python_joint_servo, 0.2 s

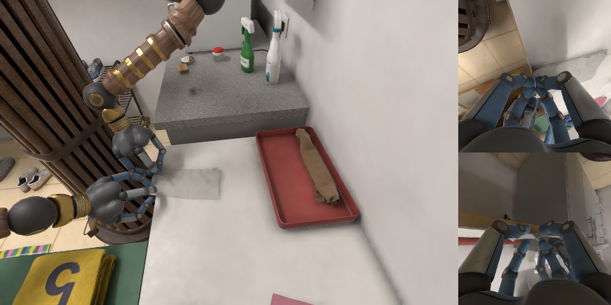R joints 87 82 -140 131 78 -11 -81, 426 -192 833, 31 72 -62, -48 68 55, 34, tips 0 -27 179, 27 0 179, 0 27 179, -27 0 179. L joints 0 89 -124 129 45 -77 17, 408 -113 844, 38 -11 -92, 55 82 13, 4, tips 0 13 175, 11 0 174, 1 -10 174, -11 4 173. Torso joints 348. Base. Camera 834 -444 1419, -26 62 -74, 94 33 -5
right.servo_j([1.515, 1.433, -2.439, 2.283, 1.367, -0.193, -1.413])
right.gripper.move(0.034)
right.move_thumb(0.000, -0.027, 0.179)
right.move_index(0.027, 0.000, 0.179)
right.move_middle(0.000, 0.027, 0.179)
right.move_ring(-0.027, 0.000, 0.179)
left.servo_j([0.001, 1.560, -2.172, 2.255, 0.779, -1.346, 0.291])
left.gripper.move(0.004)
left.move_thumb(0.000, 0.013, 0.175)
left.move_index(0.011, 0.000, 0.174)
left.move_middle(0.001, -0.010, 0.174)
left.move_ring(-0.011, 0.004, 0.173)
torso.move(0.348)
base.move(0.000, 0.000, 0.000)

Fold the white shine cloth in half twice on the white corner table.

right.servo_j([1.530, 1.404, -2.419, 2.285, 1.327, -0.231, -1.381])
right.move_index(0.026, 0.000, 0.179)
right.move_middle(0.000, 0.026, 0.179)
right.move_ring(-0.026, 0.000, 0.179)
left.gripper.move(0.000)
left.move_thumb(0.000, 0.002, 0.168)
left.move_index(-0.007, 0.000, 0.162)
left.move_middle(0.000, 0.008, 0.162)
left.move_ring(0.007, 0.000, 0.161)
